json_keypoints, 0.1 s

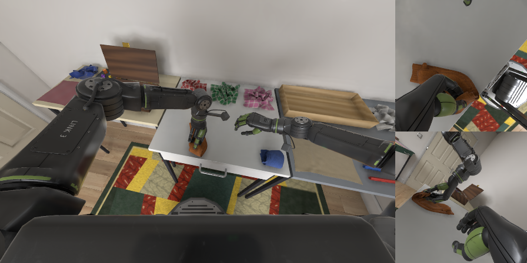R 453 -203 851, 22 45 -87, 39 77 50, 24, tips 15 27 124, 21 66 125, 4 66 125, -13 67 122, -27 68 110. L 383 7 825, -69 34 -64, -57 30 77, 2, tips 15 -47 124, 21 -65 125, 4 -65 125, -13 -59 122, -28 -61 109. Base. Head 0 55. Camera 95 -3 1358, 57 0 -82, 0 -100 0
{"right": {"points": [426.5, -256.5, 955.6, 444.1, -220.3, 840.4, 461.5, -185.9, 862.4], "thumb": [14.9, 26.7, 124.0], "index": [20.7, 65.8, 125.3], "middle": [4.5, 66.4, 125.3], "ring": [-12.7, 67.3, 121.8], "little": [-27.3, 68.4, 109.6]}, "left": {"points": [465.0, -33.9, 902.0, 376.4, 10.4, 833.4, 389.1, 3.8, 816.3], "thumb": [15.3, -47.4, 124.2], "index": [20.9, -64.9, 125.4], "middle": [3.8, -64.6, 125.0], "ring": [-12.9, -58.9, 121.8], "little": [-27.7, -61.1, 109.3]}, "base": [0.0, 0.0, 0.000], "head": [-0.002, 0.961]}

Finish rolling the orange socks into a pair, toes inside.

{"right": {"points": [426.2, -256.3, 955.6, 443.8, -219.9, 840.4, 461.2, -185.6, 862.5], "thumb": [14.9, 26.9, 123.9], "index": [21.3, 65.4, 125.2], "ring": [-12.5, 67.1, 121.9], "little": [-27.3, 68.6, 109.6]}, "left": {"points": [471.0, -36.4, 897.0, 380.8, 8.0, 830.7, 391.9, 2.5, 815.0], "thumb": [17.1, -64.6, 117.1], "index": [20.8, -54.5, 122.5], "middle": [4.0, -60.7, 123.9], "ring": [-12.9, -59.7, 121.8], "little": [-27.6, -61.0, 109.3]}, "head": [-0.004, 0.961]}
